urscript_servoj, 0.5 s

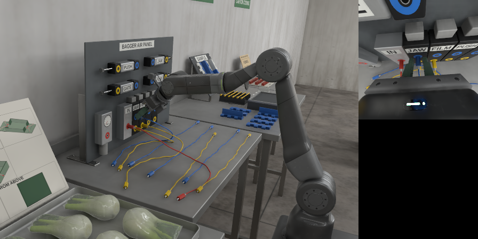R joints -2 32 68 -2 35 3, 756 -40 136, 71 1 -70, 1 -100 0, 24. Torso joints 295. Base. Camera 52 1123 538, 40 -87 -29, -90 -43 6
servoj([-0.0436, 0.5658, 1.1836, -0.0424, 0.6024, 0.0579])
rq_move(199)
set_torso([0.295])
set_base([0.000, 0.000, 0.0000])

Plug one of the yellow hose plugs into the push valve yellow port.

servoj([-0.0537, 0.4401, 1.3248, -0.3192, 0.6302, 0.4492])
set_base([0.000, 0.000, 0.0002])
